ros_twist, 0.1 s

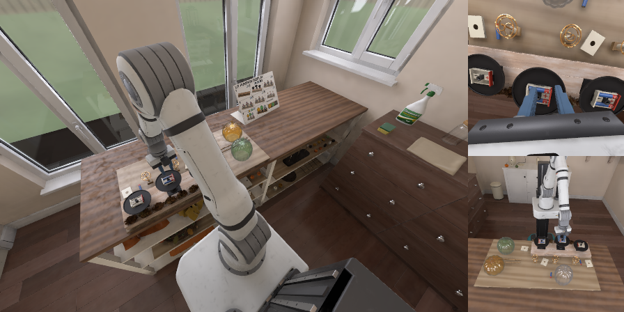R 530 59 175, 2 5 -100, 9 -99 -5, 32. Base. Head -40 49. Camera -17 100 791, 50 -42 -76, -64 -77 0

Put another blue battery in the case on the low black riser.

twist: {linear: {x: 0.242, y: -0.128, z: -0.048}, angular: {x: 0.29, y: -0.24, z: 1.46}}
gripper: {position: 0.035}
cmd_vel: {linear: {x: 0.000, y: 0.000}, angular: {z: 0.00}}
head: {pan: 0.00, tilt: 0.00}
